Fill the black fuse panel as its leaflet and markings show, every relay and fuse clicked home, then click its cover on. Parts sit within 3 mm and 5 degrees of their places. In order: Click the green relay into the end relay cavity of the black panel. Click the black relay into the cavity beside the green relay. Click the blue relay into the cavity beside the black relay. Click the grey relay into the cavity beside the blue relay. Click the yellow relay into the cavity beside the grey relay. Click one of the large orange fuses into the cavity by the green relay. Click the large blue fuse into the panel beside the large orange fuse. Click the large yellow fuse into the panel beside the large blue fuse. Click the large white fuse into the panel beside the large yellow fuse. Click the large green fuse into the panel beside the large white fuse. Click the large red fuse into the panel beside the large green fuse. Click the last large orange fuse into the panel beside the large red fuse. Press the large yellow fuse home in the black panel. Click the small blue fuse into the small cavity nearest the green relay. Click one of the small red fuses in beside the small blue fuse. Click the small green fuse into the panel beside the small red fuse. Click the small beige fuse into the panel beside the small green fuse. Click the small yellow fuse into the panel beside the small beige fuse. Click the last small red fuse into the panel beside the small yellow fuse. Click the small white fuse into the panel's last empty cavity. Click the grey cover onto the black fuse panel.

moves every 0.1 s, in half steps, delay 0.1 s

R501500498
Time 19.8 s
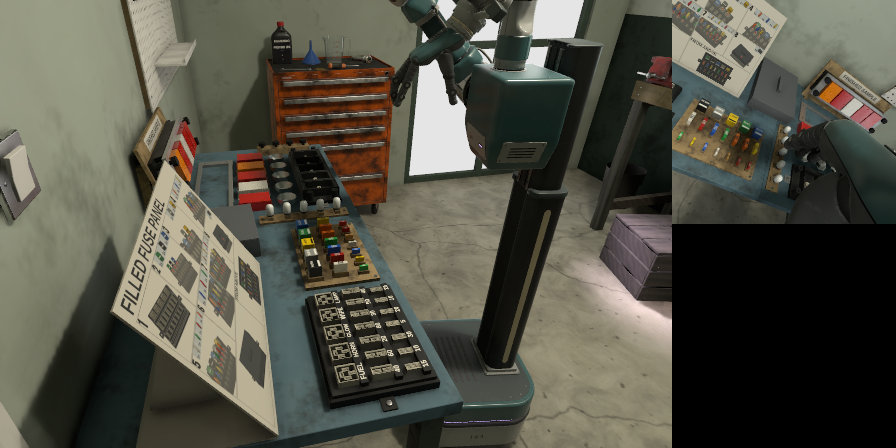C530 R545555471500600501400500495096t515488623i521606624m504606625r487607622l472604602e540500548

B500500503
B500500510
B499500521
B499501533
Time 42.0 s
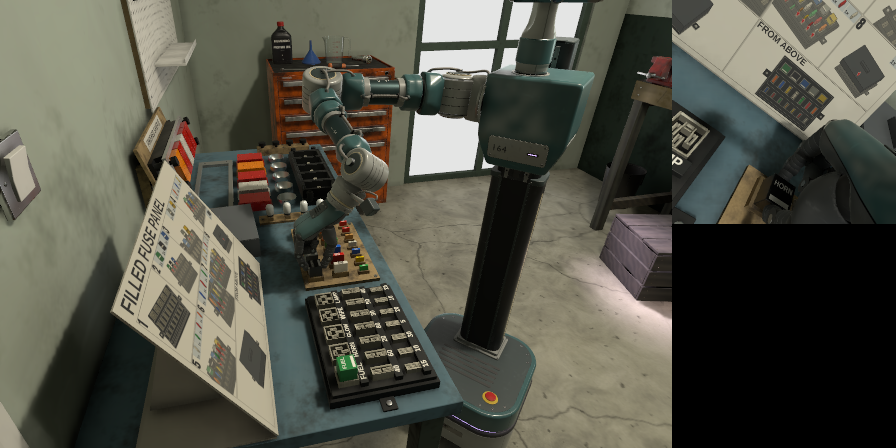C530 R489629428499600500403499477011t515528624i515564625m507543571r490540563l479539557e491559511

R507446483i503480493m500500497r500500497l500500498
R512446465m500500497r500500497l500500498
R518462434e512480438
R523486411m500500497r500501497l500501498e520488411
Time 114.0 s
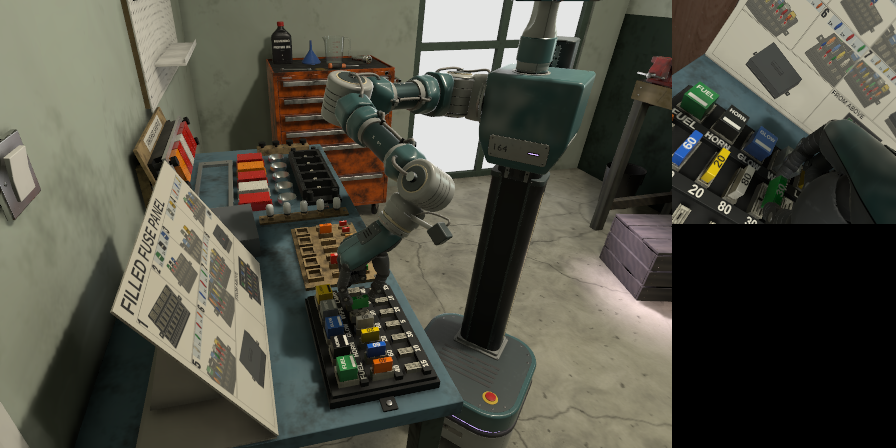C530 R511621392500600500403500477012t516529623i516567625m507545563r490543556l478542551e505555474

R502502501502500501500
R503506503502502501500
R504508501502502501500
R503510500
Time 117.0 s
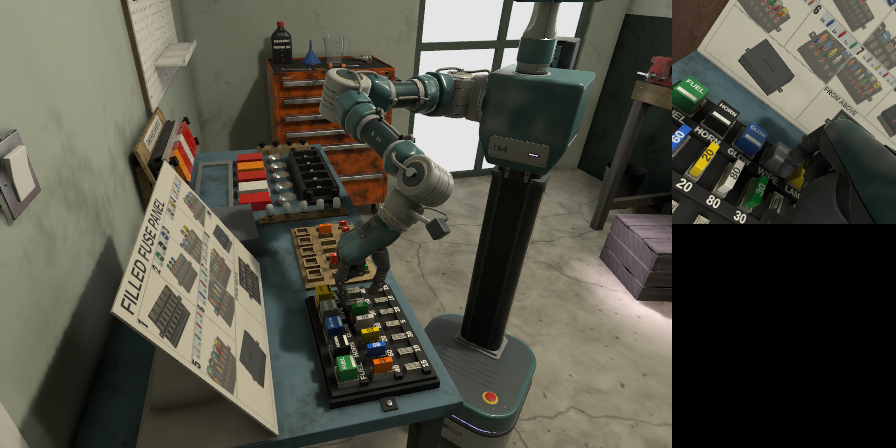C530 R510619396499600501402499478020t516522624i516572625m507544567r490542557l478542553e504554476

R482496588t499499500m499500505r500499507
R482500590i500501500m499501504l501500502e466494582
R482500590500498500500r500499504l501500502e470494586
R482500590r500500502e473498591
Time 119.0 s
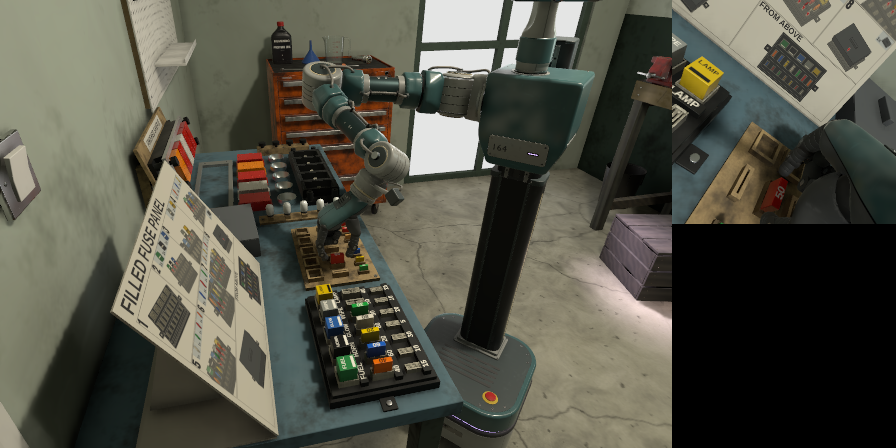C530 R500629437499600500403499476023t515521624i516573625m506544574r490541566l478539560e491557515

Rt500502500i499498500
Rt500504500i499496500
hold
Rt500504500i500496500
Rt500503500i500495500
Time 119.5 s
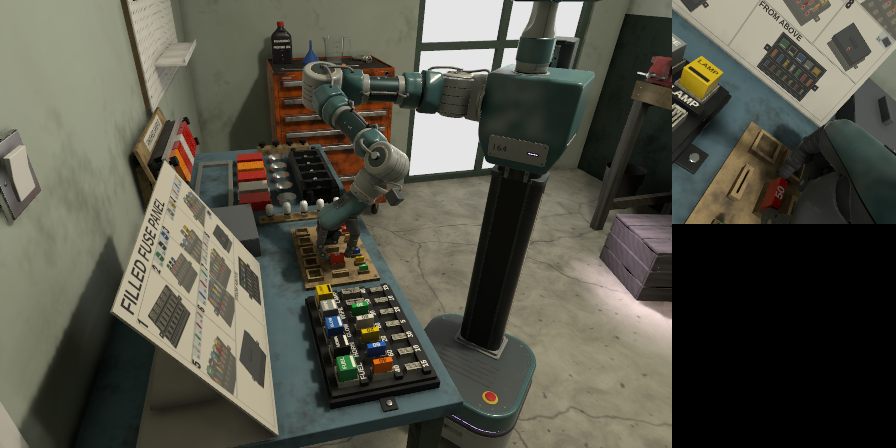C530 R500629437499600500403499476018t515524624i515571625m506544574r490541566l478539560e491557515

Rt500503500
Rt500503500i500495500
hold
Rt501511497i502488496m500500498r500500498l501501498
Rt502520494i503480493m500500497r500500497
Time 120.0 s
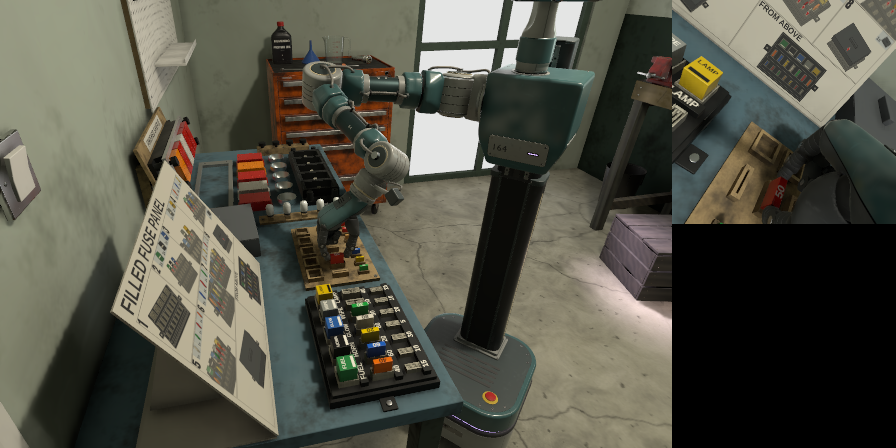C530 R500629437499600500403499476014t515526624i515567626m506544574r490541566l478539560e491557515

R503496500t502522493i503479493l501501497
R503478500t502522493m500500497r500500497
R505458497t502522493m500500497r500500497l500500498
R507444483i504479493m500500497l500500498
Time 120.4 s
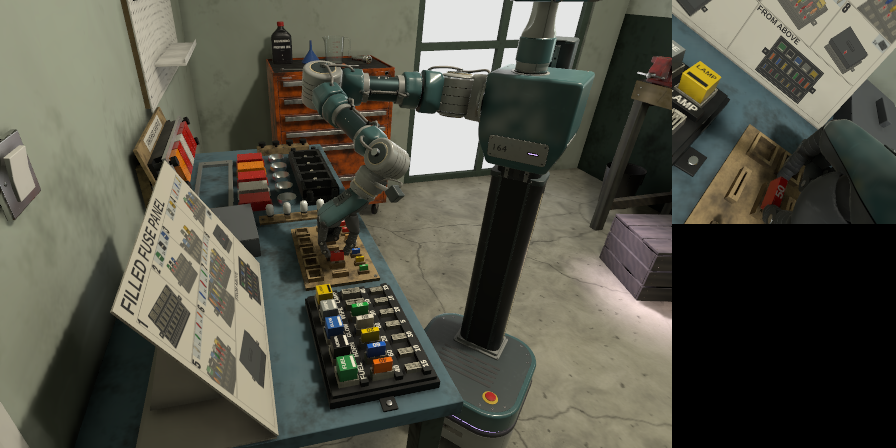C530 R500626436499600500403499476012t515528624i515566625m506544570r490541562l479540556e491557515

R512442462m500500497r500500497l500500498
R518462434e510476437
R522484408m500500497r500501497l500501498e517482411
R524496396
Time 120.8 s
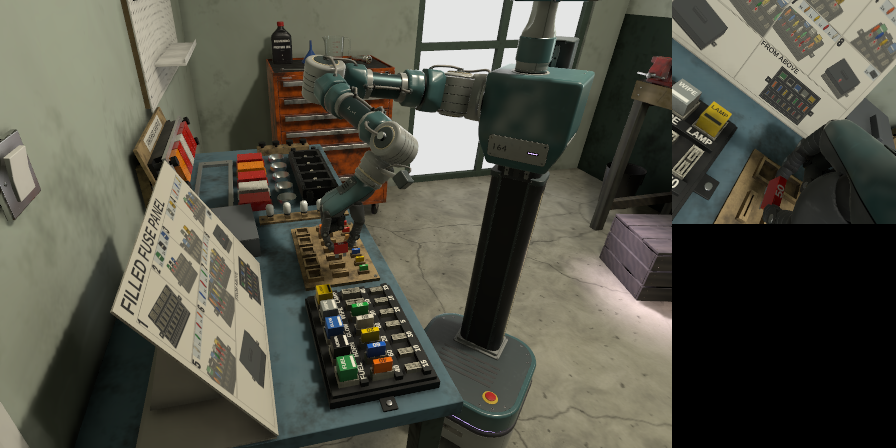C530 R503616426499600500403499476012t515528624i517566625m506544567r490540560l479540554e492552508

R526500398m500500497r500501498l500501498
R524502412
R521508428m500501498r500501498l500501498
R514516451
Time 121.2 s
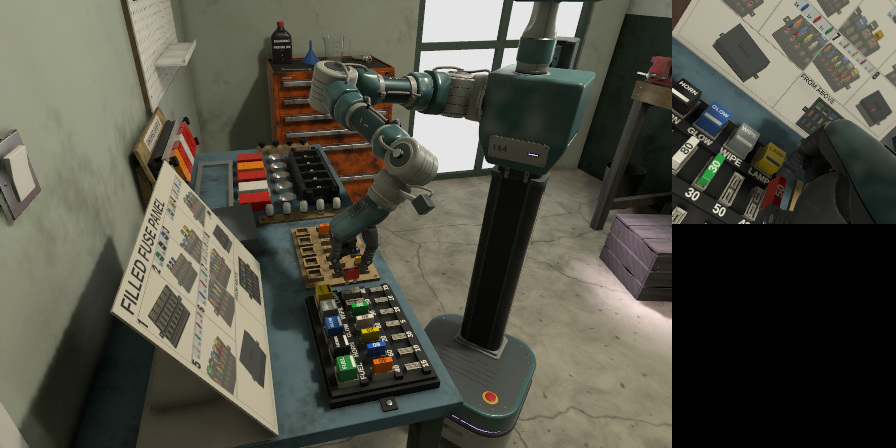C530 R507617405499600501403500476012t515528624i517566625m506544564r490541557l478541552e498552488

R508520470
R505514488
hold
hold
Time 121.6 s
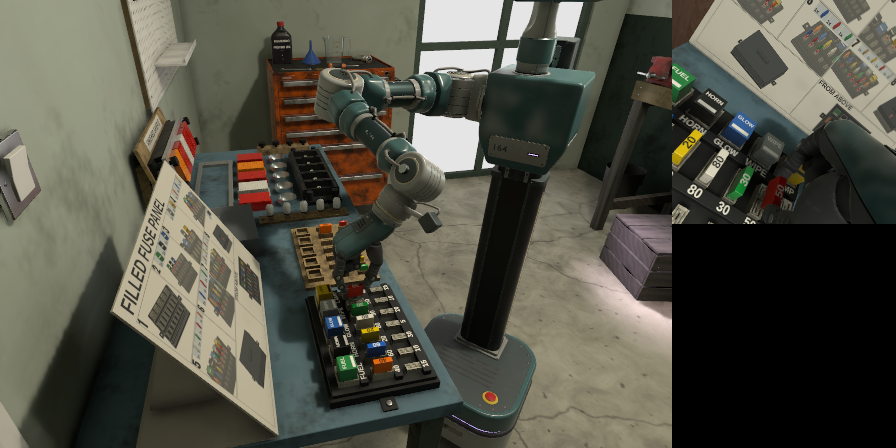C530 R509621400499600501403500476013t515528624i517566625m506545563r490542556l478542551e501555481

hold
R503502500500508500500t504521493r500501500e505498491
R504506501500514500500e506498490
R504510501
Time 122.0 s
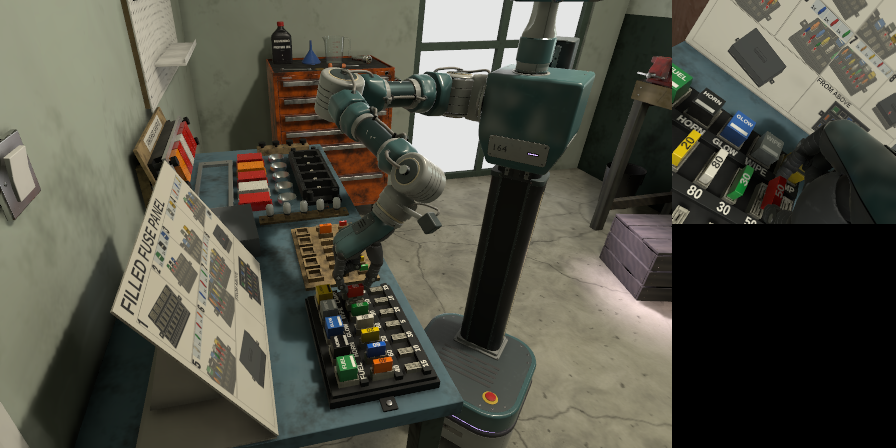C530 R509621400500600500402500480013t516528624i517566625m506545563r490543556l478542551e501554480

R503512503
R502514501
R502518501
R502522501
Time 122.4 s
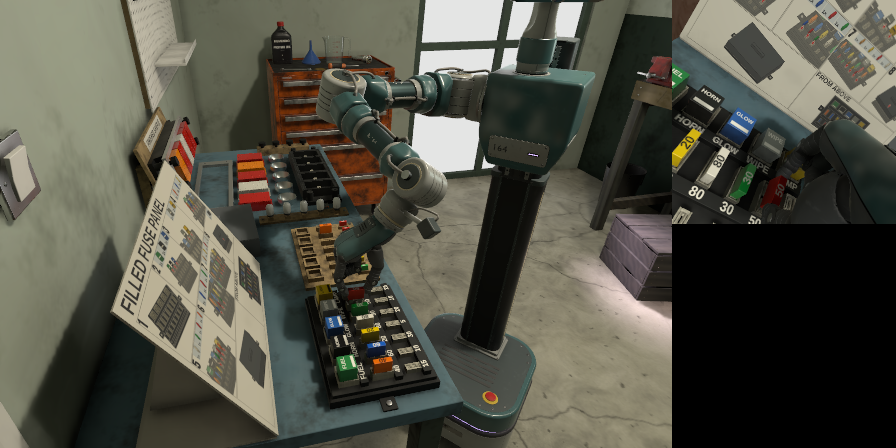C530 R509623400499600500402499482012t516528624i516566625m506545563r490543556l478542551e502555479

R502528504
R502530504
R503518503
R503512503
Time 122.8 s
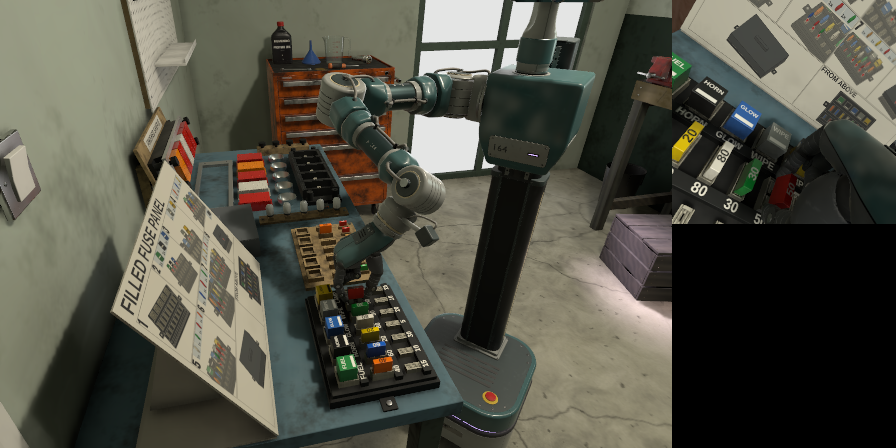C530 R509626400499600500402499482012t517528624i516566625m506545563r490543556l478542551e502557479

R503512503
R503504500
R504496498
R504494498
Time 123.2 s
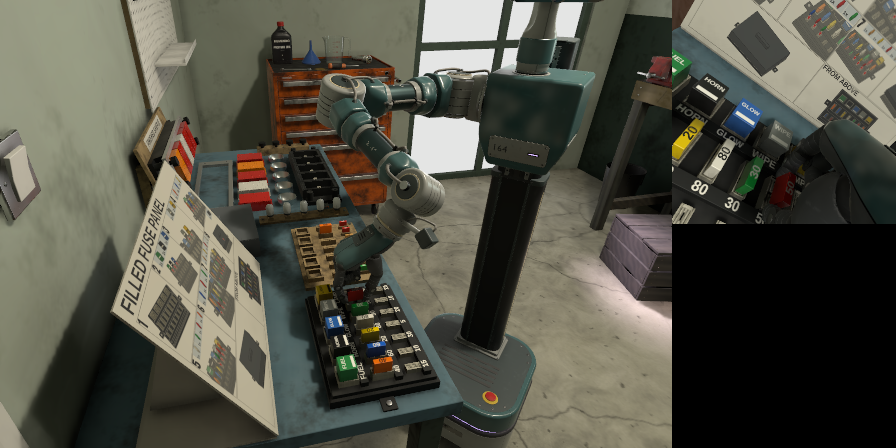C530 R509627400499600500402499482012t516528624i517566625m506545563r490543556l478542551e502558479

hold
hold
R503496500t502511497i501489497
R503498500t500499500i500499500
Ri500501500
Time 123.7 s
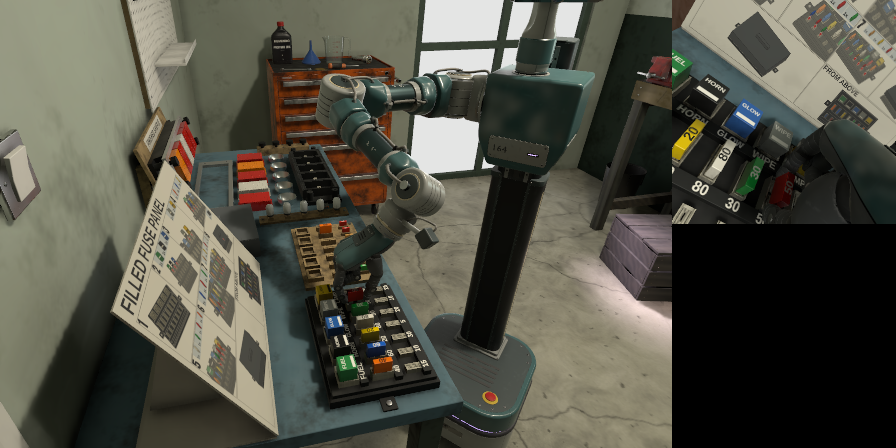C530 R509627400499600501402500482013t516528624i517566625m506545563r490543556l478542551e502557479

Rt500499500i500501500
Rt500499500i500502500
Rt500498500i500502500
Rt500495500i500505500m500499504r500498503l500499503
